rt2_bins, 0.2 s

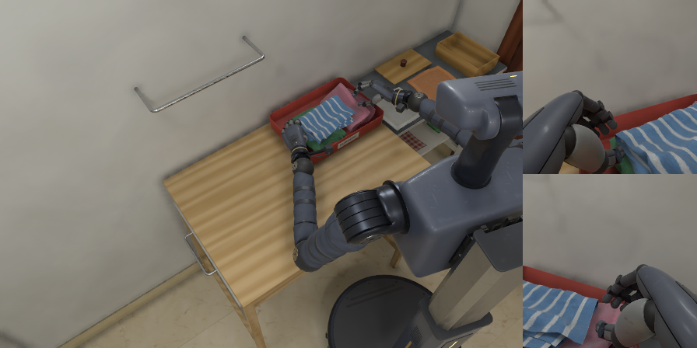R 722 -99 902, 37 66 -65, 74 22 64, 25, tips 15 27 124, 21 67 125, 4 67 125, -13 67 122, -28 70 109. L 655 162 899, 67 -39 -63, -73 -22 -64, 25, tips 15 -27 125, 21 -67 125, 4 -67 126, -13 -67 122, -27 -69 109. Base. Camera -338 514 2099, 57 -11 -81, -29 -95 -8

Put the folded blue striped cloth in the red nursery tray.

0 128 127 131 128 128 128 185 128 128 128 128 129 128 128 128 128 128 129 128 128 128 128 127 128 130 128 130 128 186 128 128 128 128 127 128 128 127 128 128 127 128 128 128 128 128 128 128
